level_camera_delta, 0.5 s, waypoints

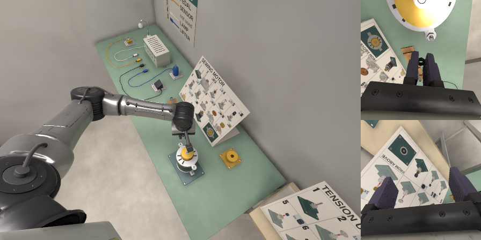R 479 623 -311, 12 98 13, -99 13 -2, 94. L 12 694 310, 0 100 1, -100 0 -3, 12. Base. Head 45 61. Camera 1731, 0 88 48, 100 0 0

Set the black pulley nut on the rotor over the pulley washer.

R500499500 L514462427500435500488 B500500500
